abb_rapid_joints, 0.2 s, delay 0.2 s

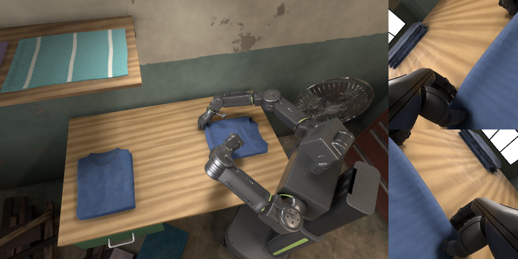R joints 82 36 -98 63 113 -51 -46, 624 -185 17, -4 -8 -100, 45 89 -9, 22, tips 12 20 105, 17 54 106, 4 55 105, -11 53 102, -23 56 92. L joints 102 -2 -124 97 73 -76 137, 465 -36 18, -8 -5 -100, -84 -54 9, 20, tips 13 -22 105, 18 -56 106, 3 -53 106, -11 -53 102, -23 -55 92. Torso joints 680. Base. Camera 253 589 1202, 29 -50 -82, -85 -53 2
T_ROB_R: MoveAbsJ [81.8,35.6,-98.4,62.6,113.1,-50.7,-46.4], vmax, fine, tool0;
T_ROB_R: g_MoveTo 21.7;
T_ROB_R: Set_thumb [12.4,20.4,104.7];
T_ROB_R: Set_index [17.4,54.1,105.9];
T_ROB_R: Set_middle [3.8,55.2,105.0];
T_ROB_R: Set_ring [-10.6,53.3,102.4];
T_ROB_R: Set_little [-23.3,55.6,92.0];
T_ROB_L: MoveAbsJ [101.8,-2.3,-123.9,97.2,73.3,-76.4,136.8], vmax, fine, tool0;
T_ROB_L: g_MoveTo 20.2;
T_ROB_L: Set_thumb [12.8,-21.8,105.1];
T_ROB_L: Set_index [17.9,-55.8,105.8];
T_ROB_L: Set_middle [3.4,-53.5,105.6];
T_ROB_L: Set_ring [-10.8,-53.1,102.1];
T_ROB_L: Set_little [-23.4,-54.7,91.9];
Set_torso [679.5];
Set_base [0.0,0.0,0.0];

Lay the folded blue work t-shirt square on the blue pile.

T_ROB_R: MoveAbsJ [81.3,36.7,-98.2,63.2,113.1,-50.5,-47.1], vmax, fine, tool0;
T_ROB_R: g_MoveTo 0.0;
T_ROB_R: Set_thumb [12.4,27.4,104.8];
T_ROB_R: Set_index [17.4,43.4,105.1];
T_ROB_R: Set_middle [3.8,47.7,105.1];
T_ROB_R: Set_ring [-10.6,43.6,102.5];
T_ROB_R: Set_little [-23.3,46.1,92.0];
T_ROB_L: MoveAbsJ [101.6,-3.0,-123.8,97.5,73.3,-76.9,137.7], vmax, fine, tool0;
T_ROB_L: g_MoveTo 0.0;
T_ROB_L: Set_thumb [12.7,-32.2,104.3];
T_ROB_L: Set_index [18.0,-44.7,105.2];
T_ROB_L: Set_middle [3.4,-43.4,105.0];
T_ROB_L: Set_ring [-10.8,-44.9,102.1];
T_ROB_L: Set_little [-23.5,-45.5,91.9];
